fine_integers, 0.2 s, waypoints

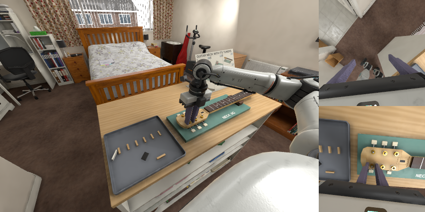R 387 -384 64, 0 0 -100, -14 -99 0, 24. L 439 322 201, -1 0 -100, 74 -68 0, 128. Base. Camera 143 -47 466, 66 -42 -62, -54 -84 0
38710,-38367,6436,31329,-2194,-10,2378,43948,32175,20128,-28742,-12650,79,12800,0,0,0

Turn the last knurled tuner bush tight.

38666,-38365,6443,28786,12518,34,2378,43913,32178,20165,-28794,-12567,-3,12800,-40,-5,0
